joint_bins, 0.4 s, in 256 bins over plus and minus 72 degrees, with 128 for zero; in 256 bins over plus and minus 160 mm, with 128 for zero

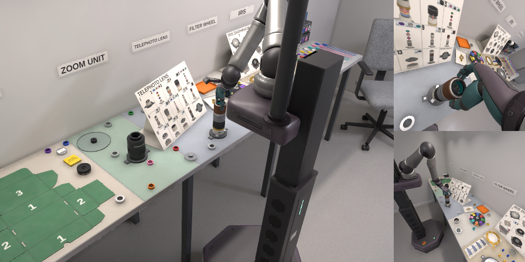R joints 53 66 36 132 32 -60 -36, 393 -125 175, 0 0 -100, 76 -65 0, 65, tips 14 6 124, 24 86 125, 7 86 125, -10 42 56, -22 41 51. Torso joints 912. Base. Camera -538 1065 1056, 55 -61 -57, -73 -69 3

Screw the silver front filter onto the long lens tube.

147 115 125 126 120 150 119 188 128 129 128 128 128 128 127 128 128 128 127 134 128 127 130 128 128 128 128
